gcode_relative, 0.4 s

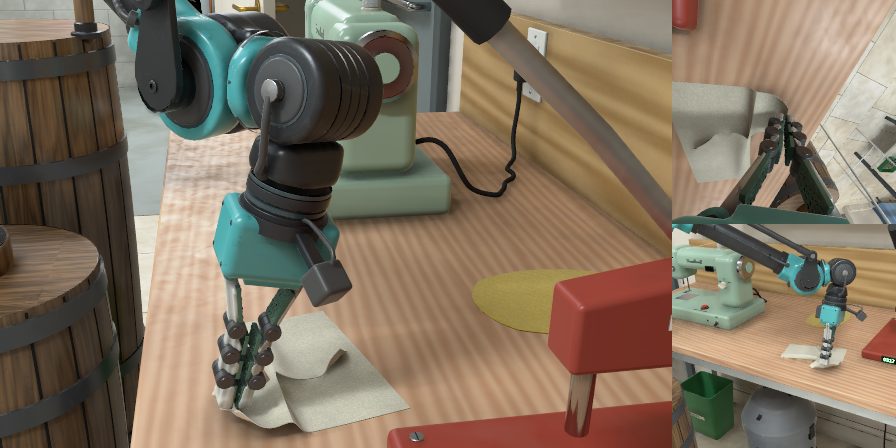R 725 356 38, -7 -26 -96, 16 -96 24, 2. Camera 1287 345 392, -92 16 -36, 17 99 0

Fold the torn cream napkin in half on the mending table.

G91 G1 X-1.3 Y28.0 Z3.8 A-4.2 B-4.4 C-14.9 S0.0
